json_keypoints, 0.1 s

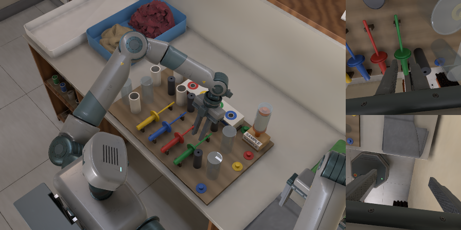R 380 -469 477, 0 0 -100, 0 -100 0, 128. L 541 67 131, -34 0 -94, 0 -100 0, 28. Base. Camera -145 -535 1461, 41 45 -80, 74 -68 0
{"right": {"points": [379.9, -469.1, 597.3, 379.5, -394.7, 477.6, 379.5, -542.7, 477.1]}, "left": {"points": [582.6, 67.4, 243.8, 541.3, 43.2, 131.1, 541.3, 91.1, 131.1]}, "base": [0.0, 0.0, 0.000]}

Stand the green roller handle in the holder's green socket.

{"right": {"points": [379.6, -468.6, 597.5, 379.3, -394.4, 477.6, 379.3, -542.4, 477.3]}, "left": {"points": [582.9, 69.1, 225.2, 541.6, 45.0, 112.5, 541.6, 92.9, 112.5]}}
